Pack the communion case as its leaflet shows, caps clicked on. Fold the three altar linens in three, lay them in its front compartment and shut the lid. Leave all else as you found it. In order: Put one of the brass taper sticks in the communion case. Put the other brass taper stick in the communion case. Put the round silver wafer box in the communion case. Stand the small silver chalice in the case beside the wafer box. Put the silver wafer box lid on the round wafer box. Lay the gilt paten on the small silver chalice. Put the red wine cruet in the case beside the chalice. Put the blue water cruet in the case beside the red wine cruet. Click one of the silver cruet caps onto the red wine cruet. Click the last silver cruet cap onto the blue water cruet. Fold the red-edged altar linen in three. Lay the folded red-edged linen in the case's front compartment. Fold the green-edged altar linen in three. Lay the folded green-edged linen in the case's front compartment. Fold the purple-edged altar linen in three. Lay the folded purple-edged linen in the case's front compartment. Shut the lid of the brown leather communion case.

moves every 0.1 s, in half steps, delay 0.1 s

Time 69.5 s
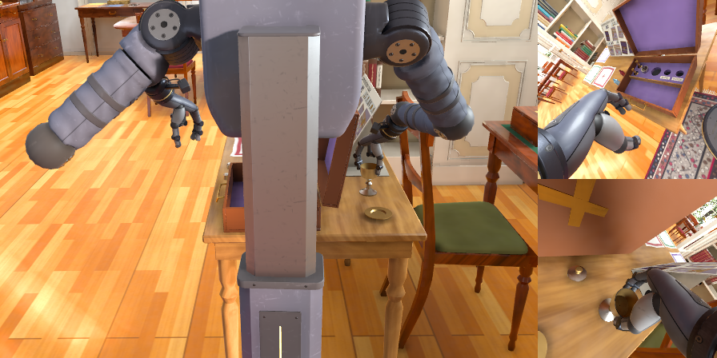C523 R576665657500600500435500576053t516511624i524578625m506579625r490540563l479539557e607601564 L444619598500600500443500418052t515487625i523419626m506420625r490460566l478461559e388595515

Rr500500497
Rt500518498r500500497l500500498
Rr500500497l500500498
hold
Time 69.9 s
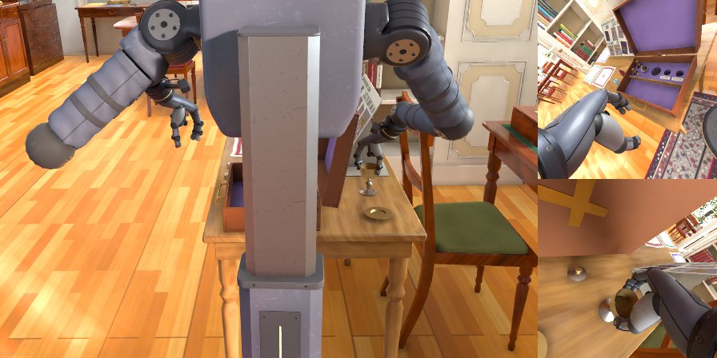C523 R576665657500600500435500576052t515510624i524577626m506579625r490540559l479540554e607601564 L444619598500600500443500418052t515487625i523419626m506420625r490460566l478461559e388595515

Rr500501498l500501498
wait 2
R500494500r499501499l500501499e504486502 L500494500e498490504
R500480500e504472502 L500480500e498476504
R502464502e504460502 L500464500e498462504
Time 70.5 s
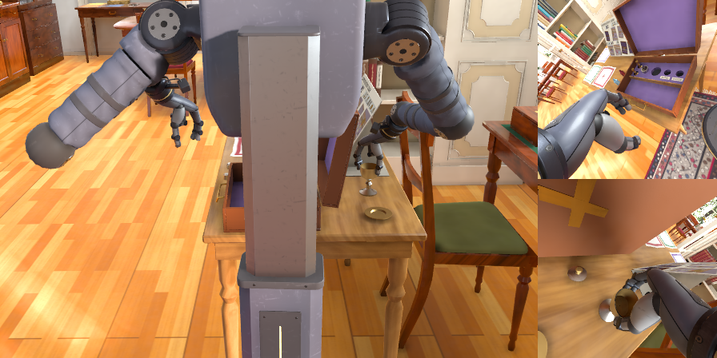C523 R576664657500600500435500576052t515510624i524577626m506579625r490541557l478541552e607598565 L444618598500600500443500418052t515487625i523419626m506420625r490460566l478461559e388593516

R500452500r500501499l500500499e504454500 L500454498e494454506
R500446500e506452500 L500450498e494452508
R500452500e506454500 L500454500e496454508
R500460500e504456500 L500460500e498456504
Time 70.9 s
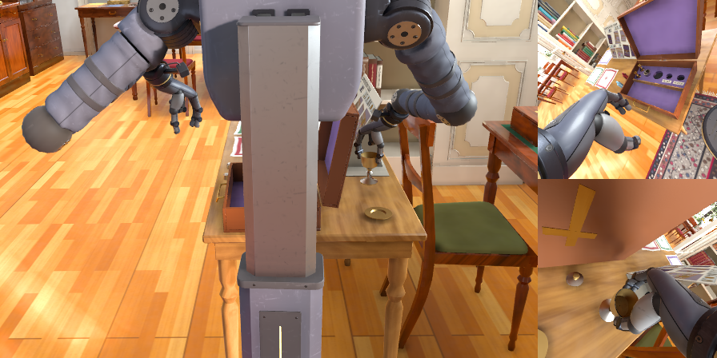C523 R576653657500600500435500576052t515510624i524577626m506579625r490542556l478542551e608588564 L444607598500600500443500418052t515487625i523419626m506420625r490460566l478461559e388583516

R500462500e502456500 L500462500e498458502
R500460500e502456500 L500460500e498456504
R500460500e502456500 L500460500e498456504
R500464500e500456502 L500466498e498458500
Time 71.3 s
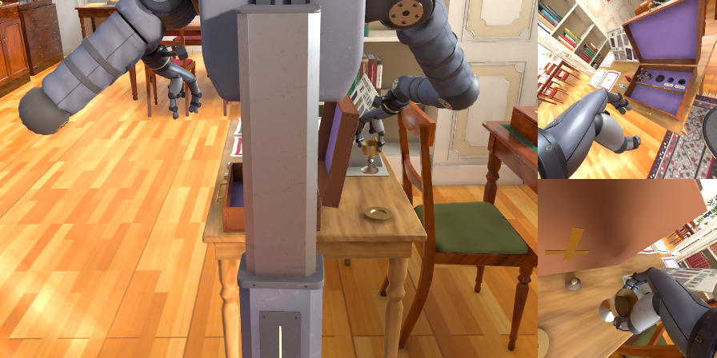C523 R576644657500600500435500576052t515510624i524577626m506579625r490542556l478542551e607579564 L444598598500600500443500418052t515487625i523419626m506420625r490460566l478461559e388574516

R500474500e498460502 L500476498e502460496
R500488500 L500490500
hold
L500502500
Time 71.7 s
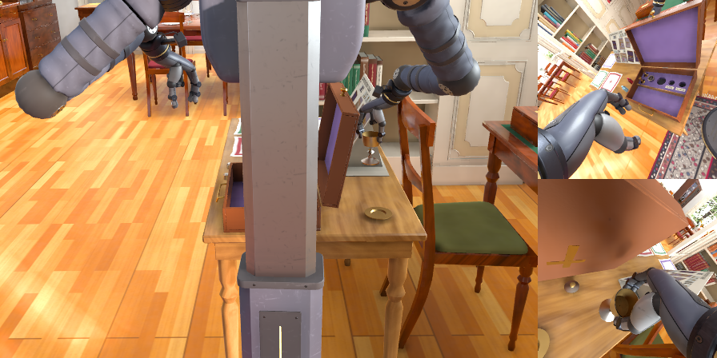C523 R576639657500600500435500576052t515510624i524577626m506579625r490542556l478542551e607574565 L444593598500600500443500418052t515487625i523419626m506420625r490460566l478461559e388569515

hold
hold
R502500494
R502502486
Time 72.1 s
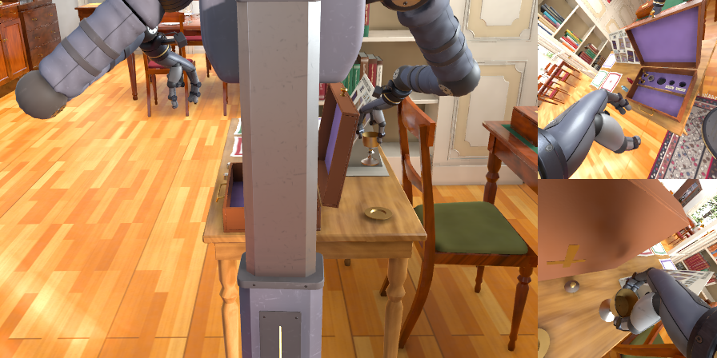C523 R576639657500600500435500576052t515510624i524577626m506579625r490542556l478542551e607574564 L444593598500600500443500418052t515487625i523419626m506420625r490460566l478461559e388569515

R504502472
R505502458
R509504444
R511506430
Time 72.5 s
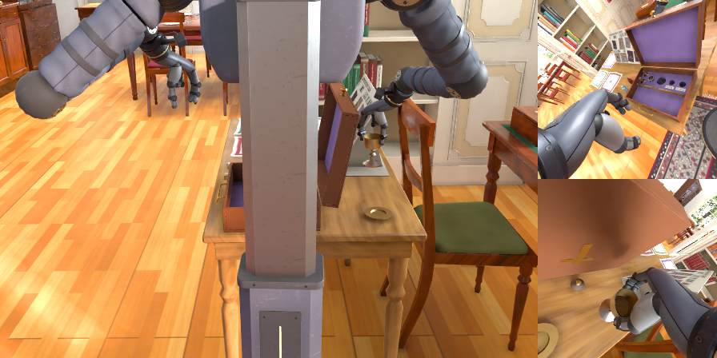C523 R577640650500600500435500576052t515510624i524577626m506579625r490542556l478542551e613575556 L444593598500600500443500418052t515487625i523419626m506420625r490460566l478461559e388569515

R513506420
R513506414
R511504414
R511506412
